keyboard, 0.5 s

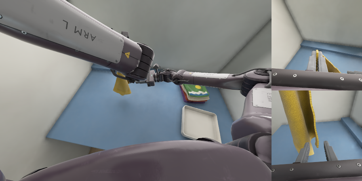R 14 479 449, -94 32 14, 15 0 99, 36. L -90 279 422, -31 43 85, 94 30 19, 3. Base. Camera 689, 0 81 59, 100 0 0

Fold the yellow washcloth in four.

R> a35 f12 w5 l1
